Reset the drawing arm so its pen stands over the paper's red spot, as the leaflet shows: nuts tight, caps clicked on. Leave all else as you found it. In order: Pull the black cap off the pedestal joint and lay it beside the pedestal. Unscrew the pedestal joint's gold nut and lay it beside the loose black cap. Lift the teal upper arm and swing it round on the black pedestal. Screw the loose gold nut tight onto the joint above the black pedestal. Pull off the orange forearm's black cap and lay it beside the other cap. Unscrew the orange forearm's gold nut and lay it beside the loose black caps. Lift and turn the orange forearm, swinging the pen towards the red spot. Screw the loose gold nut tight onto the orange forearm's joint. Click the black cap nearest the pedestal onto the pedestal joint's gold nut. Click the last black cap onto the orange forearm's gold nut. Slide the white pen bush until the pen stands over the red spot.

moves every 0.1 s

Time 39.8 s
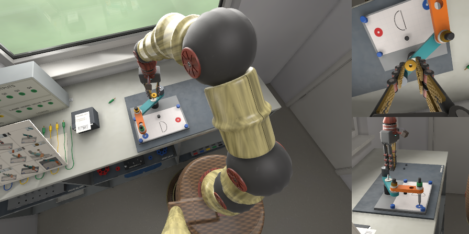C565 R476677368500600501400500493027e520544295

R535498465499520500500
R537498462500520499500
R534502465500519499500
R526508471500519499500
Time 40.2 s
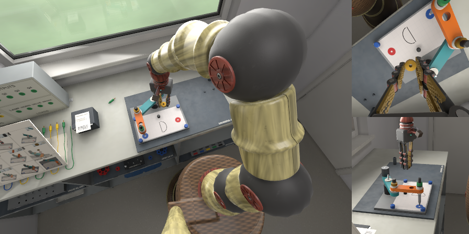C565 R490677353500600501403500524027e528538285

R517520482499519500500
R509532490499520500500
R505544496499520500500
R502549498500519500500
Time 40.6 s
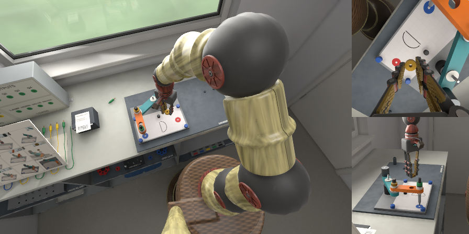C565 R493692349500600499413501550027e527541288

R502546499501519500500
R502538498501518500500
R502527498501512500500
R501517499
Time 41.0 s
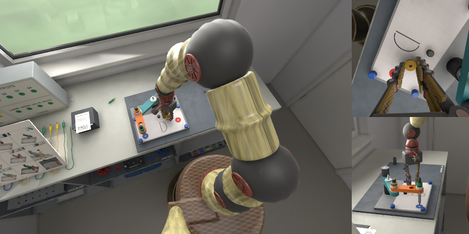C565 R493707348501600500425501566027e521549297

R501508499
hold
hold
R501499500500500501515
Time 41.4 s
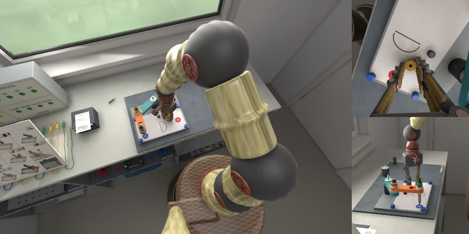C565 R493708349501600500425500566027e521551299

R501499500500500501512
hold
hold
hold
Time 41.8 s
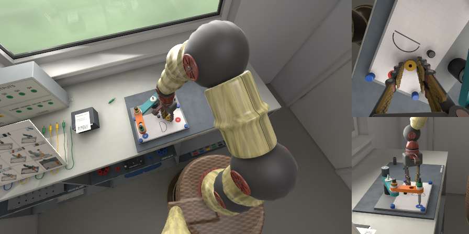C565 R493708349500600500425500566036e521551299

R501498499
hold
hold
R501492499
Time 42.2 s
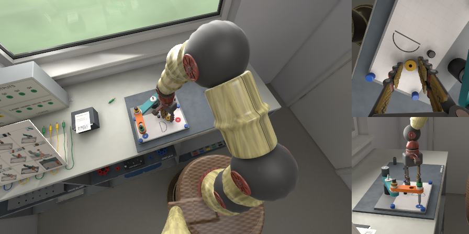C565 R493708349500600500425500566039e521551299

R501480499
R500465499500500500514
R501452499
R500449499
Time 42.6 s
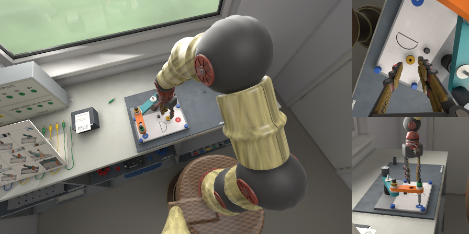C565 R493694349500600500425499566039e525545291

R499453501
R494464505
R487475512
R476486521
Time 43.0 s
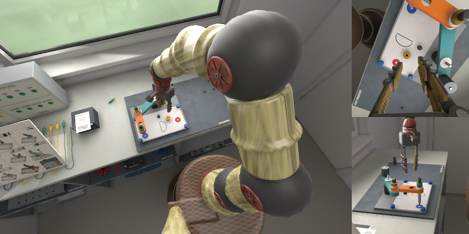C565 R490682352500600500425499566040e527539286

R467495528
R462498532
R463499531
R470499525
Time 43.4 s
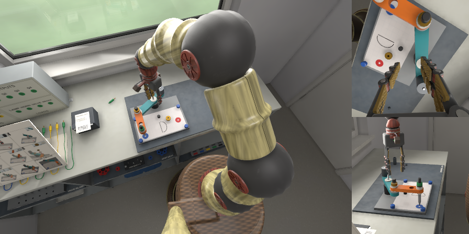C565 R477681363501600499425501566053e520545294

R478500518
R487501511
hold
hold
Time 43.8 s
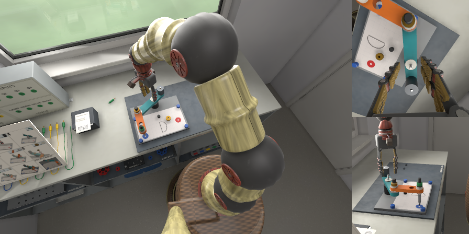C565 R470682369500600499425501566053e516548299

hold
R501498499
R501500499
R501509500
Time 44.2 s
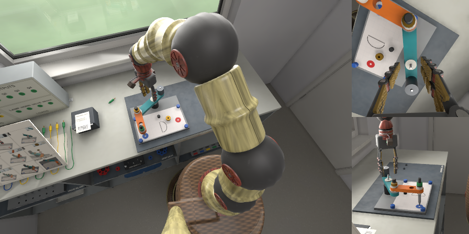C565 R470682369500600500425500566053e516548299

R501519499
R501526499
R501525500501500500476
R501520499
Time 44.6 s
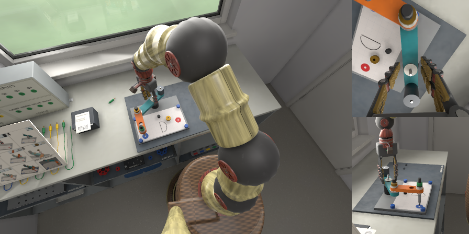C565 R470692369501600500425500566053e513552303

R501514499
R501506499
hold
hold
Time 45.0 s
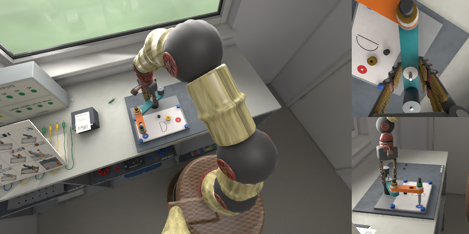C565 R470695369500600500425500566040e512554304

hold
hold
hold
R501496499
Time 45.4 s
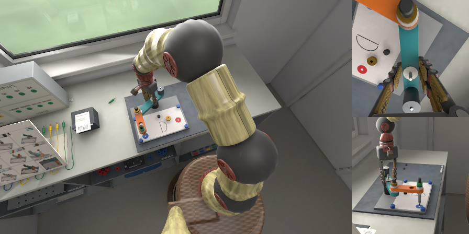C565 R470695369500600500425500566039e512554304

R501495499
R501491499
R501486499
R501481499
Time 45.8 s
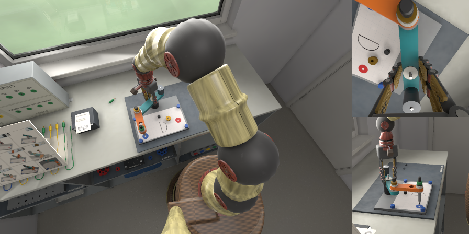C565 R470693369500600500425500566039e513553303

R501481499
R501485499
hold
hold
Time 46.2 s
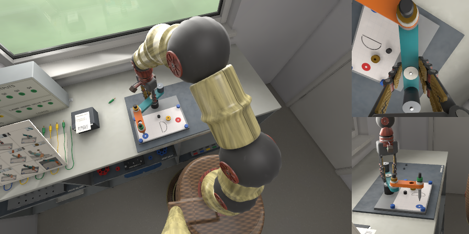C565 R470689369500600500425500566039e514551301

hold
hold
hold
R502495498500498500500
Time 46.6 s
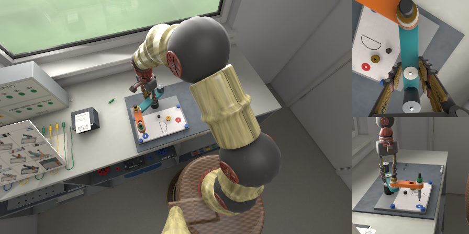C565 R470690369500600500425500566039e514551301

R502496498500495500500
R502496498500489500500
R503496498500483500500
R503495498500480500500
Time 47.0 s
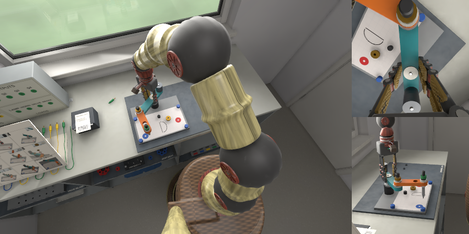C565 R471690368500600500414500551039e514551301

R504496498500481499500
R504496499500481499500
R504496499500481500500
R503495499500480500500
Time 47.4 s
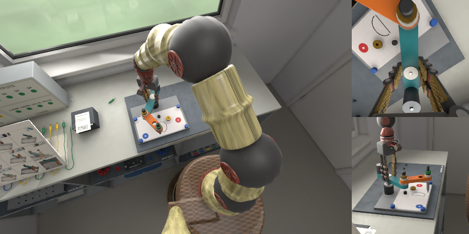C565 R472690368500600500403500526039e515551301

R504496498500481500500
R504496498500480500500
R504496499501481500500
R504495500501481500500
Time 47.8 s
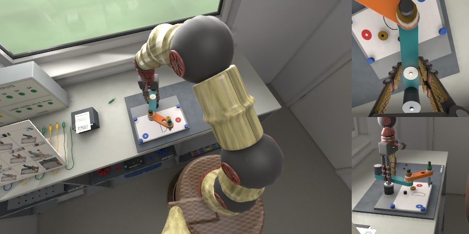C565 R473689368500600500400500498039e515550301

R504496499500481500500
R504496499500480500500
R504497500500480500500
R503496500501480500500
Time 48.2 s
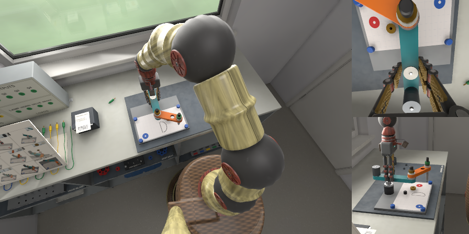C565 R474689368500600500404500473039e516550301

R503496500501481500500
R503495500501481500500
R504496500500481500500
R504496501500480500500
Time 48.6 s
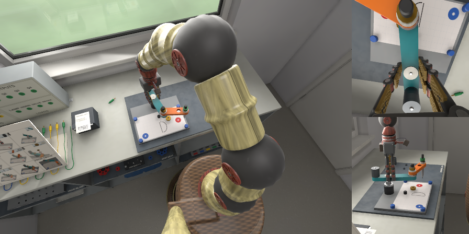C565 R475689369500600500416500445039e516550301

R503496501500480500500
R503496501501480500500
R503496501501481500500
R503496501501481500500
